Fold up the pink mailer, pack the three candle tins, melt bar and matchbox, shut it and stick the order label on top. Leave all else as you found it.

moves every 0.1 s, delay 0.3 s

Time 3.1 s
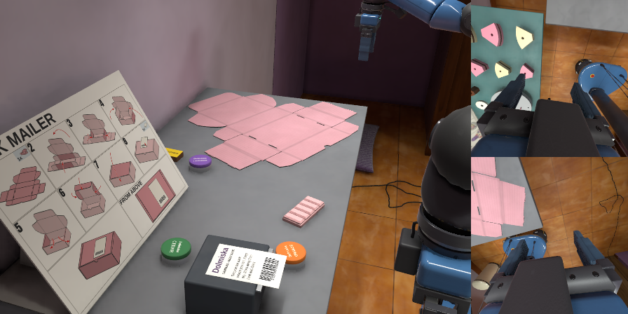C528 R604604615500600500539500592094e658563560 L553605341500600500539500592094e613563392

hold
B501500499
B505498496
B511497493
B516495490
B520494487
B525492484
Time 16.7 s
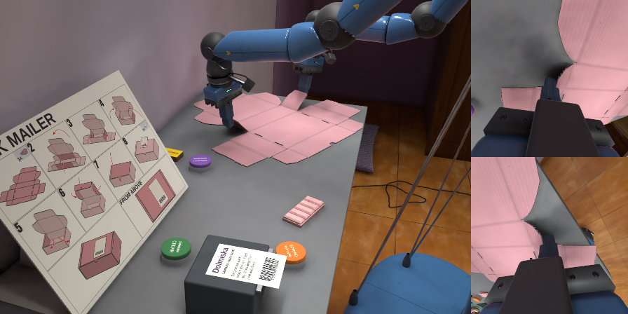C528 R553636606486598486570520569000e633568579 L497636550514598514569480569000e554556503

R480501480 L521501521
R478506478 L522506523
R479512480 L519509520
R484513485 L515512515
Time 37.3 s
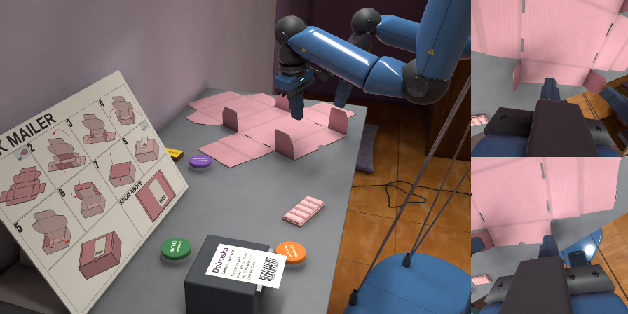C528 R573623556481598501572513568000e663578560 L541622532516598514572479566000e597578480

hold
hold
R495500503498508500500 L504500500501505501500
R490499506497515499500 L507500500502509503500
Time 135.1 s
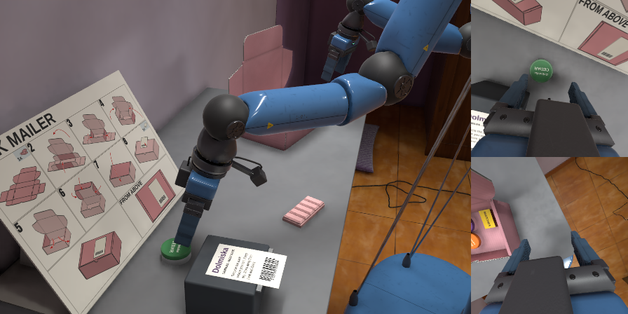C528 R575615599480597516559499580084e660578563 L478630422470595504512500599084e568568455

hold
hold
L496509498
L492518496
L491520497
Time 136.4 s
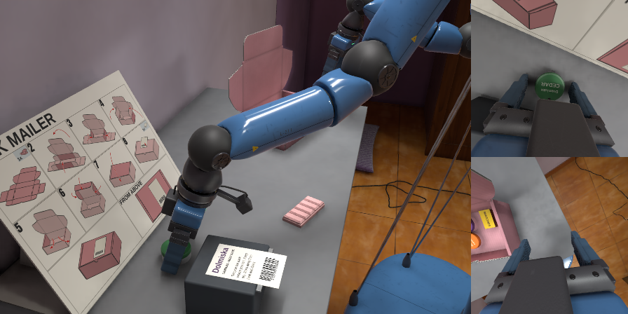C528 R575615599480597516559499580084e660578563 L473642419470595503512500599084e559562450

hold
hold
hold
hold
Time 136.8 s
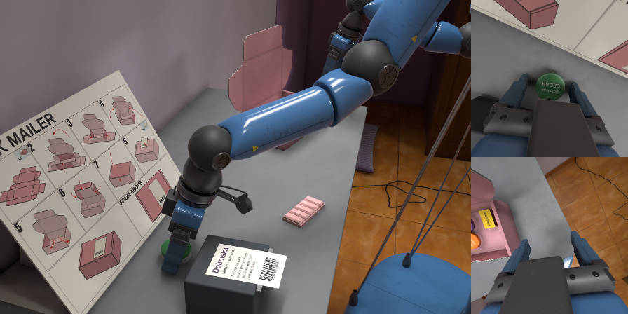C528 R575615599480597516559499580084e660578563 L473642419470595503511500599084e560562450

hold
hold
hold
hold
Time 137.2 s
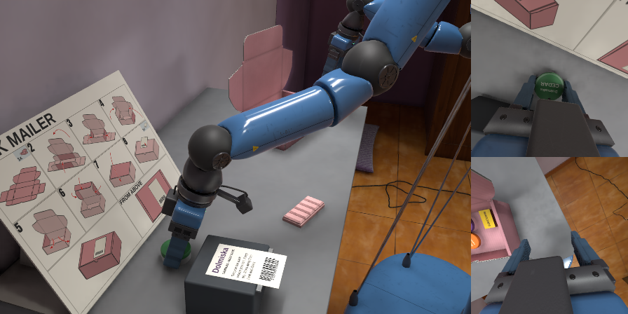C528 R575615599480597516559499580084e660578563 L473642419469595503511500599054e560563451

L500500500500500500490
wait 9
L499501500
hold
hold
L500485500
L501471502
L507467514500502500500
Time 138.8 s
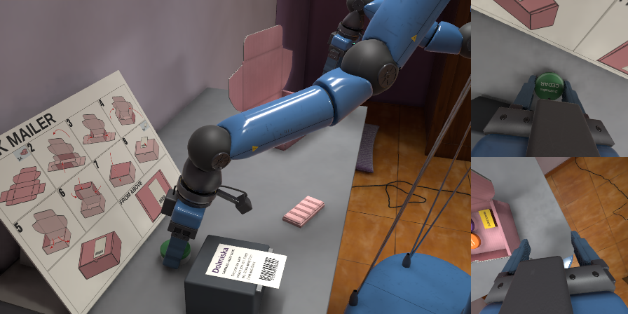C528 R575615599480597516559500580084e660578563 L473642419469595503511500599054e559562450

L515472528500503500500
L520482539500504500500
L523492545501505500500
L524497548501505500500
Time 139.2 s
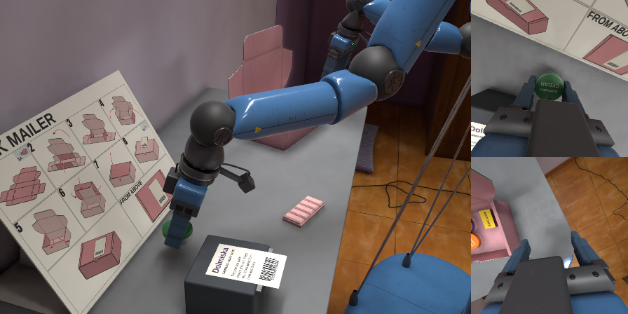C528 R575615599480597516559499580084e660578563 L475630423469595503512501599054e564566453

L524498548501505500500
L524498548500506500500
L524497549500506500500
L524497548501505500500
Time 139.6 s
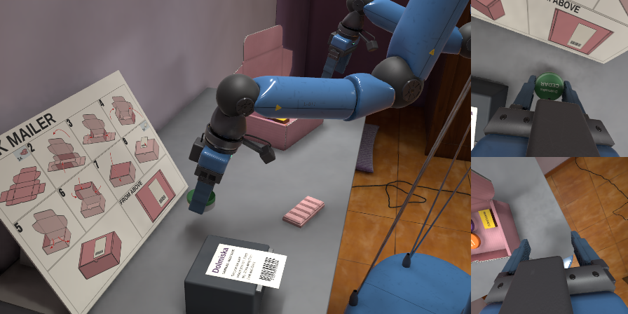C528 R575615599480597516559499580084e660578563 L485627442470595505519501598054e577573463

L524497548501505500500
L525497548501505499500
L525497548501505499500
L524498548501505500500
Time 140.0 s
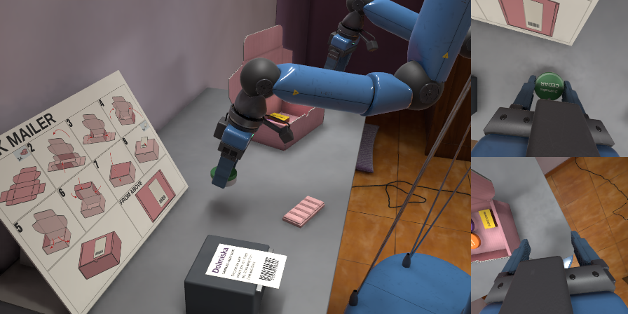C528 R575615599480597516559499580084e660578563 L495625463470595508527501596054e590577470

L524498548500505500500
L524497547500505500500
L524497548501506500500
L524497548501506500500
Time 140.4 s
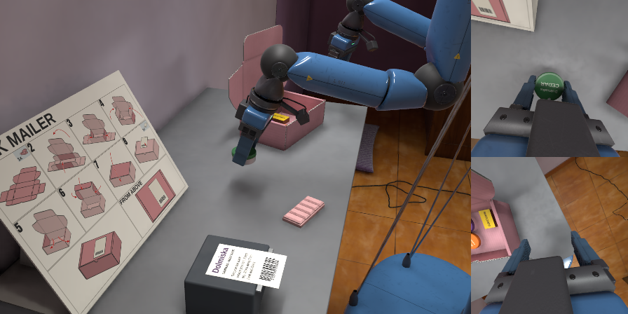C528 R575615599480597516559499580084e660578563 L506624485471595510534501594054e601578473

L524497548501505500500
L524497548501505499500
L524497548501505499500
L524497548501505500500
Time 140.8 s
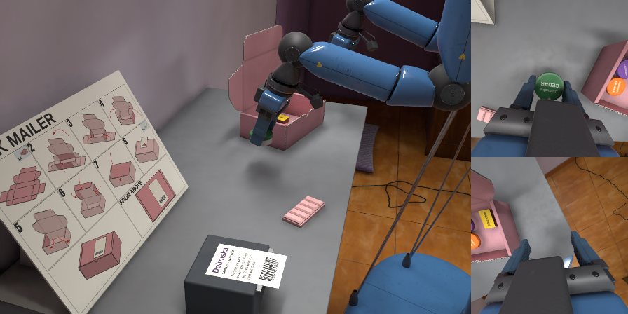C528 R575615599480597516559499580084e660578563 L517623506471595512541501591054e608578473

L524497548501505500500
L524497548501506500500
L524497548500506499500
L524496549500505499500
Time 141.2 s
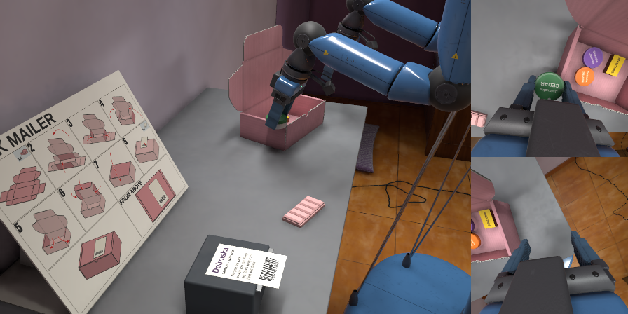C528 R575615599480597516559499580084e660578563 L527622527472595514548501588054e608578472

L524497548501505499500
L523501547501505500500
L521508544501505500500
L514523528
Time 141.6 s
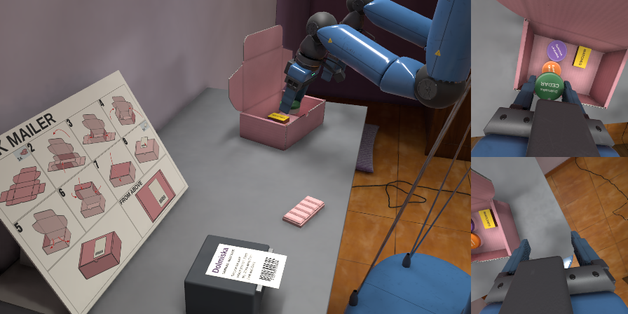C528 R575615599480597516559499580084e660578563 L538620547474595516555501584054e603578476

L506536511
L501538503
L499532501
L497523502
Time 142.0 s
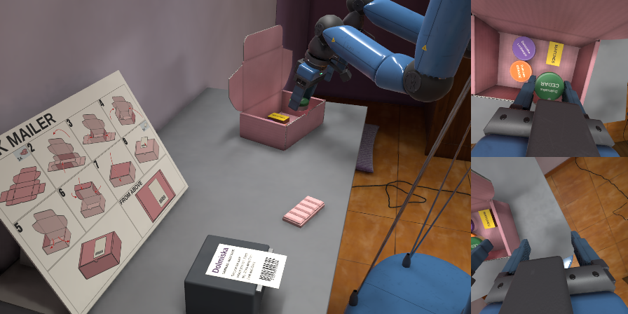C528 R575615600480597516559499580084e660578563 L545628562475595518559501581054e600578483

L496515503
L497508502
hold
hold
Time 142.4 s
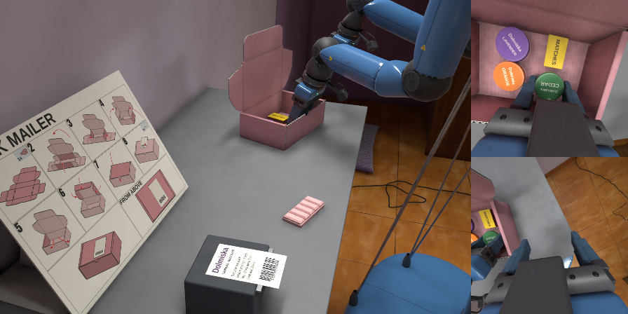C528 R575615599480597516559499580084e660578563 L545640563475595518559500581054e600578484

hold
L499500500500500500500
hold
L500500500
hold
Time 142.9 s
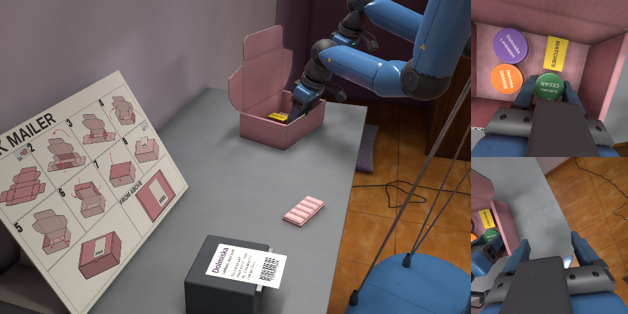C528 R575615599480597516559499580084e660578563 L544641564475595519559500581054e599577484

L500500500500500500514
L500500500500500500506
hold
hold
hold
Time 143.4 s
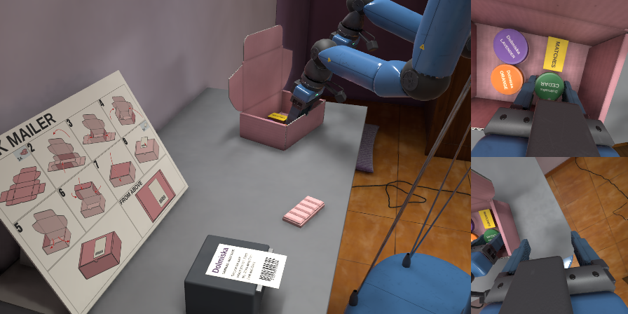C528 R575615599480597516559499580084e660578563 L544641564475595519559500581054e599577484

hold
hold
hold
L501486499
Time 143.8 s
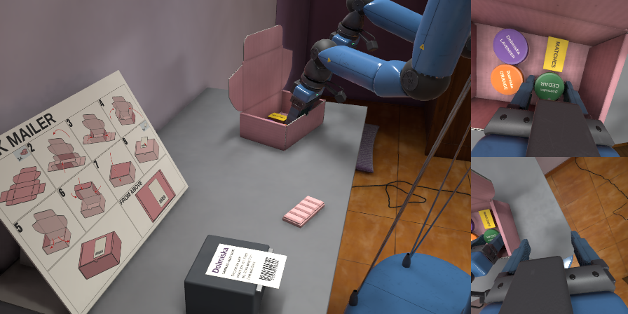C528 R575615599480597516559499580084e660578563 L544641564475595519559500581060e599577484

L501471499499500499500
L501461500
L500459500
L500473500
L500491500500500500500
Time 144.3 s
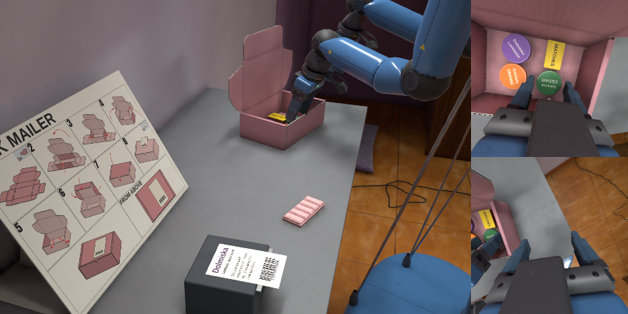C528 R575615599480597516559499580084e660578563 L544632564475595518559500581060e599578484

hold
hold
L499492492499504500513
L499486482499508500500
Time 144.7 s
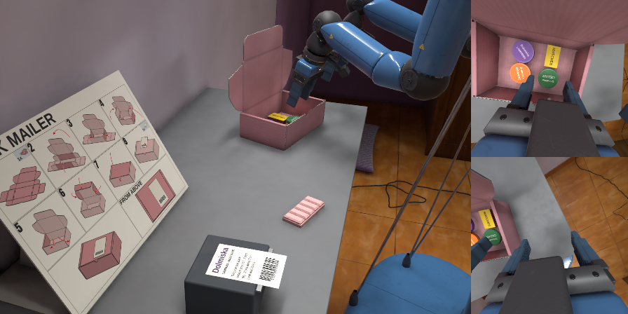C528 R575615599480597516559499580084e660578563 L544623564475595518559500581060e599577485

L498492471499512500500
L497500462498516500500
L497504458497517500500
L497505458497517500500
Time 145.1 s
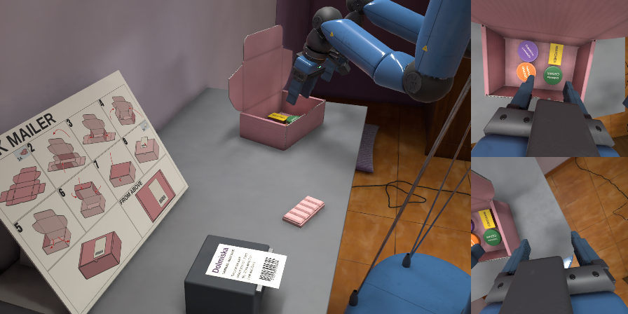C528 R575615600480597516559500580084e660578563 L544620558477595519566501575067e600578482

L497505459497517500500
L497505459497517500500
L497505458497518500500
L497505458497518500500
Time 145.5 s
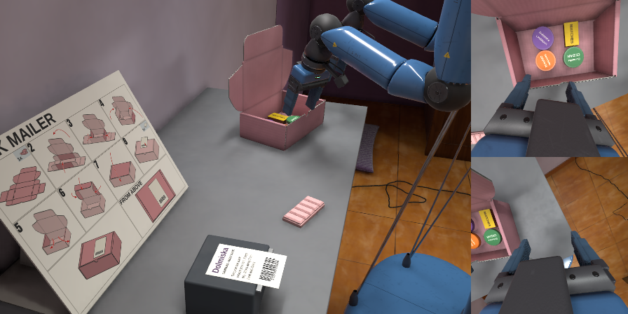C528 R575615599480597516559499580084e660578563 L542621540483596521583503556073e607578472

L497505458496517500500
L497504458496517500500
L497504458497518499500
L496505458497518499500
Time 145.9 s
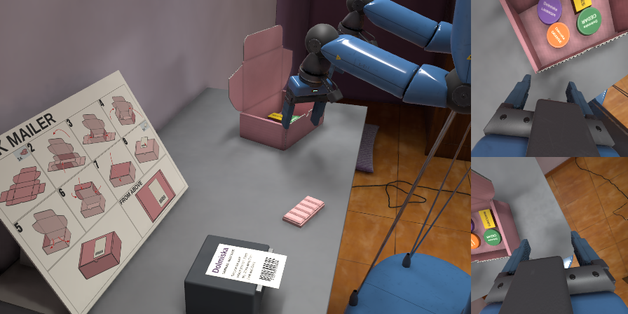C528 R575615599480597516559500580084e660578563 L541623522489597521595504531073e614578467

L496505457497517500500
L497505457496517500500
L497505457496518500500
L496505457496518500500
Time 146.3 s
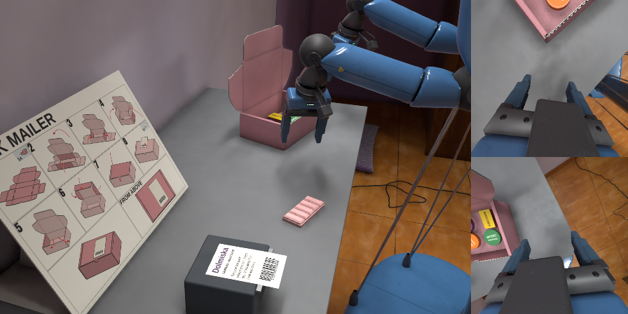C528 R575615599480597516559500580084e660578563 L540625503495598520600504504073e619577469

L496505457496517500500
L496505457496517500500
L496504457497518500500
L496504458497517499500
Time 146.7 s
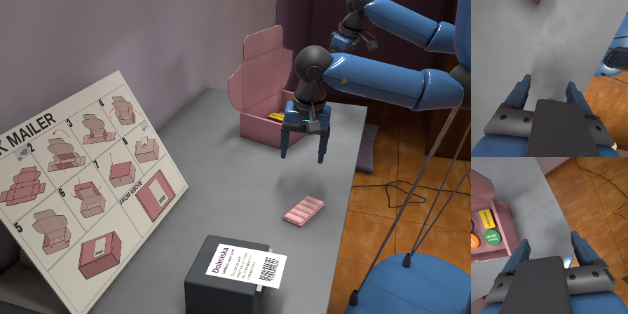C528 R575615599480597516559500580084e660578563 L539627484500599517597504477073e618578473

L496504460496516499500
L497504465496514500500
L497503471497512500500
L497502478498509500500
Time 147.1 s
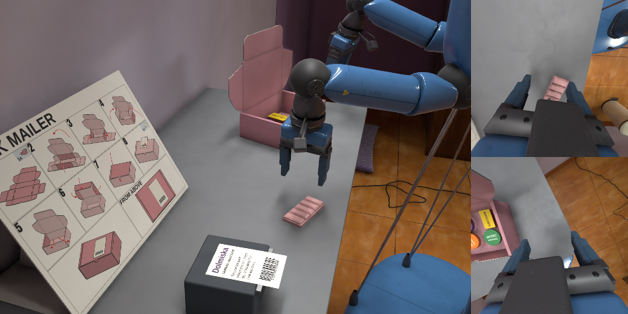C528 R575615599480597516559500580084e660578563 L537629466504599513588502453073e613578475

L498500488498505500500
hold
L500500500
hold
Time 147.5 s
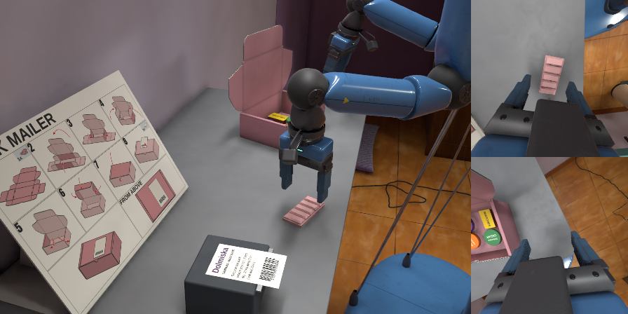C528 R575615599480597516559499580084e660578563 L536631454506599509579500439073e609578474

hold
hold
L500509499
L501519499501500500500
L501521500
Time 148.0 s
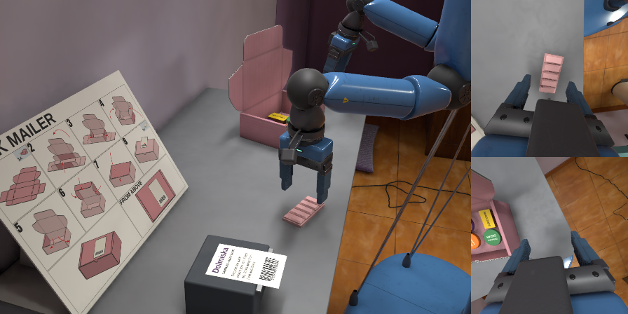C528 R575615599480597516559499580084e660578563 L536631454506600508579500439073e608578474

L501518501
L501514501
L501511501
L501506500
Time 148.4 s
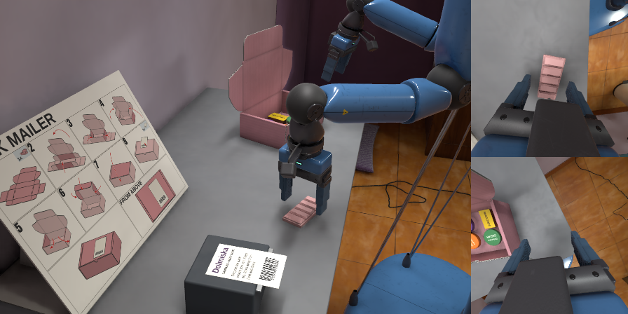C528 R575615599480597516559499580084e660578563 L536638454506599509579500439073e608578474

hold
L500500500
hold
L500500500500500500463
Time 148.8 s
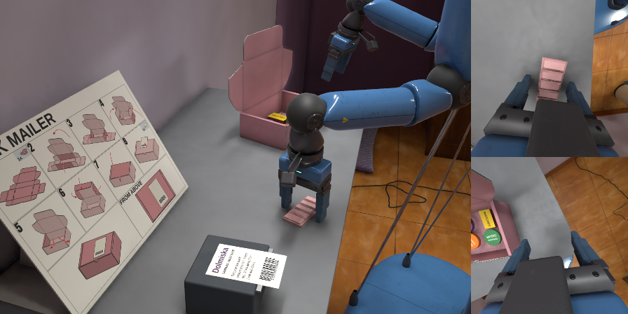C528 R575615599480597516559499580084e660578563 L537642454506599509579500439073e609578474

hold
hold
hold
hold
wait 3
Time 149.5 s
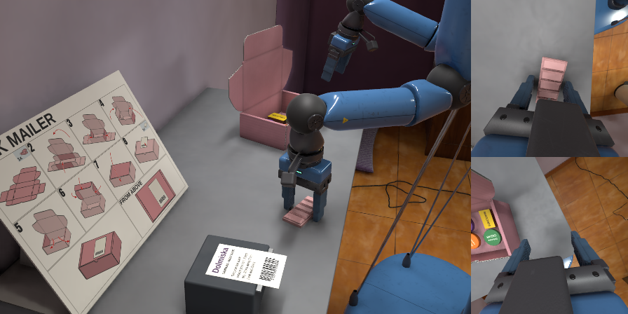C528 R575615599480597516559499580084e660578563 L537642454506599509579500439053e609578474

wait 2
L500484500
L500469502500499500500
L499464511500495500500
L498466522500490499500
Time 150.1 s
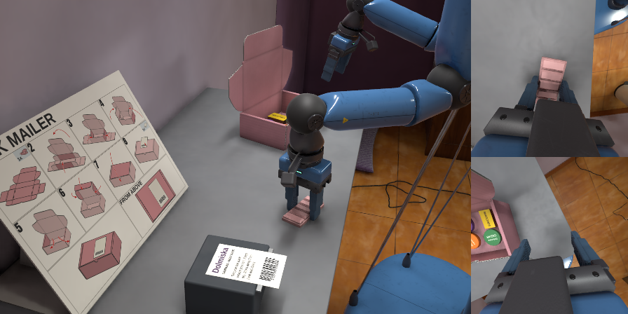C528 R575615599480597516559499580084e660578563 L537642454506599509579500439044e609578474

L498476532500485499500
L497486538501483500500
L497490540501482500500
L497490540501481500500
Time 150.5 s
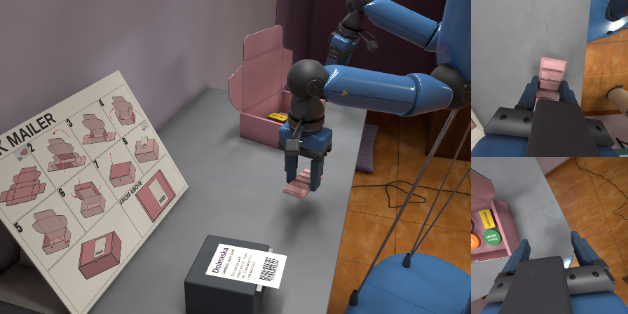C528 R575615599480597516559499580084e660578563 L536627461505599508585500448044e610578474

L497490540501481500500
L497490541501481500500
L496489541501481500500
L496489540501482500500
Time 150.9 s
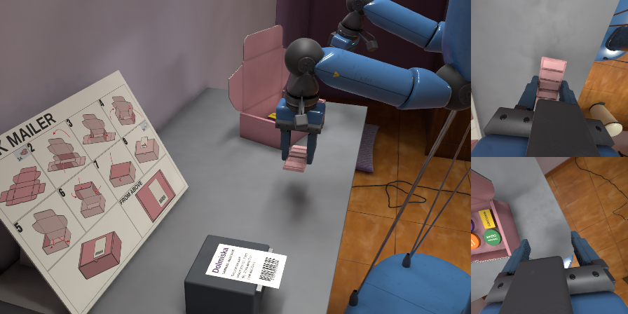C528 R575615599480597516559499580084e660578563 L535622478503599510596500473044e612578473

L497491540501482499500
L496493540500481499500
L496496540500481500500
L497499540501481500500
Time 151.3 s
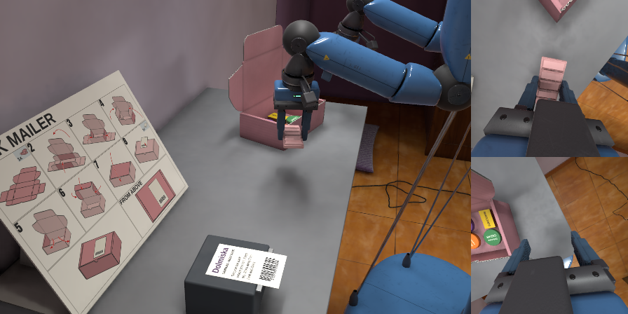C528 R575615599480597516559499580084e660578563 L533617496500599510600500501044e609578472

L497501540501481500500
L496502540501482500500
L496503540501482500500
L496503540501481500500
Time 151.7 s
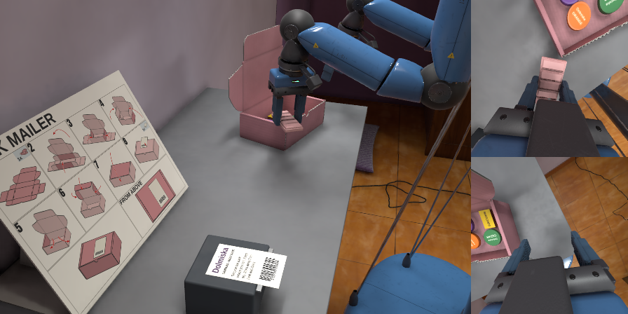C528 R575615599480597516559499580084e660578563 L532616513497600510595500530044e604578474

L496502539500481500500
L497502539500482500500
L497502540501482500500
L497504538501482500500
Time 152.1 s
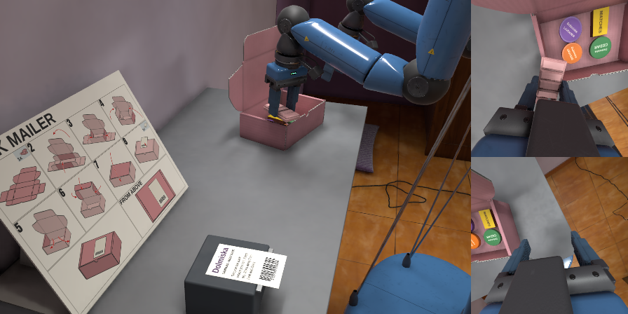C528 R575615599480597516559499580084e660578563 L530617531495599509583500556044e597578479

L497515531500485500500
L498526522500489500500
L499530511
L500529503
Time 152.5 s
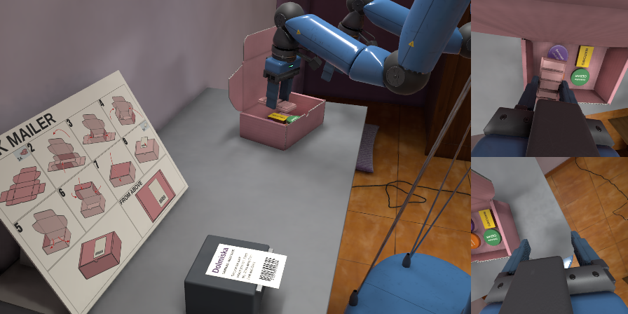C528 R575615599480597516559499580084e660578563 L528620548492599507565500576044e590576488

L500524499
L500517499
L500509500
hold
